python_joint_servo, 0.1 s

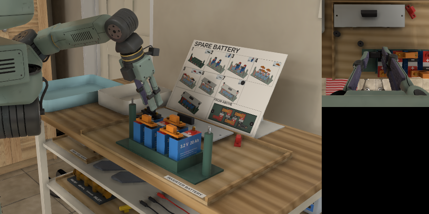R joints -64 102 59 134 82 95 -73, 613 -34 147, 41 -1 -91, -1 -100 0, 34. Torso joints 604. Base. Camera -85 -820 471, 65 69 -31, 73 -68 2
arm.servo_j([-1.121, 1.787, 1.028, 2.342, 1.435, 1.667, -1.267])
arm.gripper.move(0.034)
torso.move(0.604)
base.move(0.000, 0.000, 0.000)

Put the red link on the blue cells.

arm.servo_j([-1.083, 1.801, 1.008, 2.276, 1.422, 1.667, -1.183])
arm.gripper.move(0.035)
